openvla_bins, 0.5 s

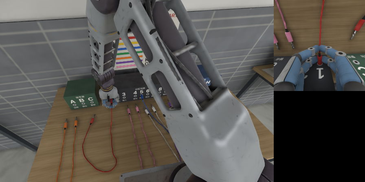R -150 75 735, -2 61 79, -98 13 -12, 0, tips 19 -6 146, 18 5 145, -18 13 146, -18 -12 146. Base. Head -10 47. Camera 637, 0 -68 -73

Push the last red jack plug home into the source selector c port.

116 126 93 125 133 134 48 128 119 130 128 139 131 128 138 131 128 118 131 128 128 128 128 128
